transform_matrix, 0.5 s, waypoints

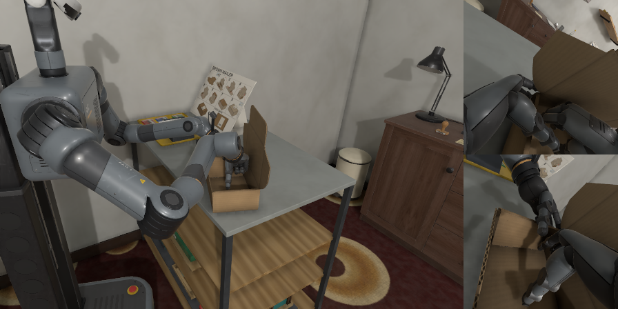R 567 39 854, 3 4 -100, 59 80 5, 64, tips 17 -13 122, 28 91 128, 6 44 75, -13 40 67. L 590 90 896, 11 -95 -30, -90 -22 37, 71, tips 17 13 122, 29 -105 124, 6 -43 72, -13 -41 67. Base. Camera 307 -894 1447, 23 86 -46, 97 -23 5
right matrix: -0.805 0.593 0.034 0.567 0.594 0.804 0.041 0.039 -0.004 0.053 -0.999 0.854; gripper: 0.064; thumb: 0.017 -0.013 0.122; index: 0.028 0.091 0.128; middle: 0.006 0.044 0.075; ring: -0.013 0.040 0.067
left matrix: 0.413 -0.904 0.108 0.590 -0.230 -0.218 -0.948 0.090 0.881 0.367 -0.298 0.896; gripper: 0.071; thumb: 0.017 0.013 0.122; index: 0.029 -0.105 0.124; middle: 0.006 -0.043 0.072; ring: -0.013 -0.041 0.067
base: 0.000 0.000 0.000

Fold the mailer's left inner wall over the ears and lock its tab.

right matrix: -0.812 0.583 0.032 0.565 0.584 0.810 0.048 0.046 0.002 0.058 -0.998 0.855; gripper: 0.077; index: 0.031 0.122 0.115
left matrix: 0.413 -0.905 0.103 0.589 -0.229 -0.213 -0.950 0.084 0.881 0.369 -0.295 0.894; index: 0.029 -0.104 0.124; middle: 0.006 -0.044 0.078
